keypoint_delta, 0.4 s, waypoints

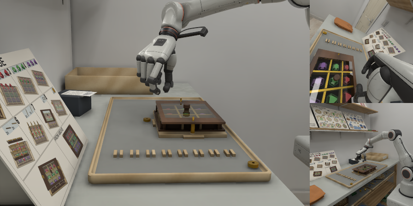R 24 219 1042, -2 100 -2, -48 -3 -88, 24, tips 23 33 156, 24 96 156, 9 62 105, -14 57 94, -30 55 84. Base. Camera 332, 0 23 97, 100 -2 0

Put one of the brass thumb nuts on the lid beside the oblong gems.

R469519503487500502517501501t500503499i500497501m499500500r500500499l500500500 B500500500
